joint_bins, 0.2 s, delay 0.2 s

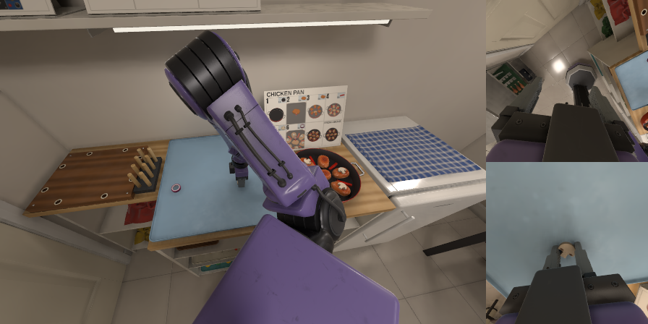R joints 138 -6 -31 130 68 -32 -111, 343 -392 17, 0 0 -100, 66 -75 0, 31. L joints 151 44 50 78 -2 -135 75, 492 320 405, 0 0 -100, 0 -100 0, 94. Torso joints 748. Base. Head -54 49. Camera 96 -63 612, 39 -54 -75, -81 -58 0

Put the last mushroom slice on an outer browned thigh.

143 115 114 134 120 105 141 73 128 128 128 128 128 128 128 255 128 128 128 128 128 128
